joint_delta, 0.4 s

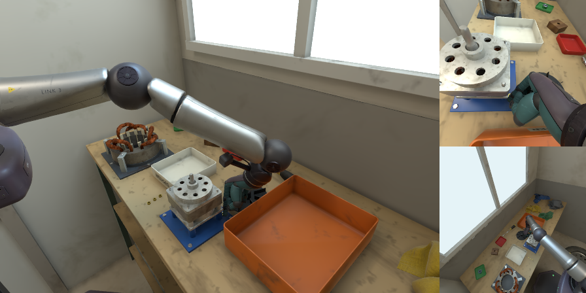R joints 20 91 -43 37 -119 -92 71, 527 -257 844, -47 -6 -88, 33 91 -25, 0, tips 21 44 80, 17 47 124, 6 44 75, -10 41 66, -22 39 59. Torso joints 798. Base. Camera 221 -652 1360, 51 69 -51, 78 -62 -5

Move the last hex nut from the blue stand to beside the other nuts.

R517540497392474417495500t500500500i499499500m500500500r500500500l500500500 B500500500
